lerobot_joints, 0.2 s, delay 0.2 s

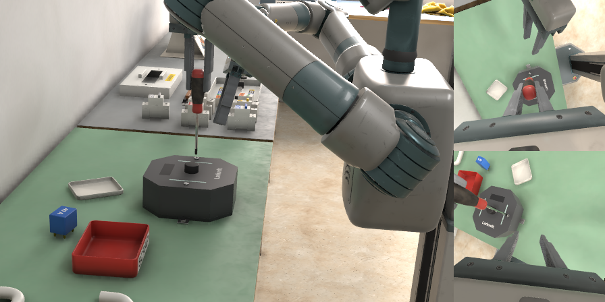R joints -40 102 58 139 -72 70 50, 420 -298 980, 22 34 -91, 18 -93 -31, 58. L joints 124 -6 -92 82 -56 89 -11, 463 -179 1095, 0 0 -100, -99 15 0, 28. Torso joints 589. Base. Camera 277 1380 1512, 7 -94 -34, -99 -9 5
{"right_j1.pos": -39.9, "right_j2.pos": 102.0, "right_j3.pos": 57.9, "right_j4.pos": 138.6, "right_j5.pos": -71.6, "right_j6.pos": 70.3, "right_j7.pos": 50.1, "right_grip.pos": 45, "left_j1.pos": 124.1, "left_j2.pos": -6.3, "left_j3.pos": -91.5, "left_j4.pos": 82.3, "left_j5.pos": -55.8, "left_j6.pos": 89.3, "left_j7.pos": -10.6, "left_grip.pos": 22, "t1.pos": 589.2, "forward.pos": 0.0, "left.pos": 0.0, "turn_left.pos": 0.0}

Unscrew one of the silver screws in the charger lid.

{"right_j1.pos": -39.8, "right_j2.pos": 102.0, "right_j3.pos": 57.9, "right_j4.pos": 138.6, "right_j5.pos": -71.5, "right_j6.pos": 70.4, "right_j7.pos": 50.1, "right_grip.pos": 45, "left_j1.pos": 117.4, "left_j2.pos": -6.8, "left_j3.pos": -83.0, "left_j4.pos": 82.5, "left_j5.pos": -63.3, "left_j6.pos": 96.6, "left_j7.pos": -67.0, "left_grip.pos": 0, "t1.pos": 588.7, "forward.pos": -0.1, "left.pos": -0.2, "turn_left.pos": 0.0}
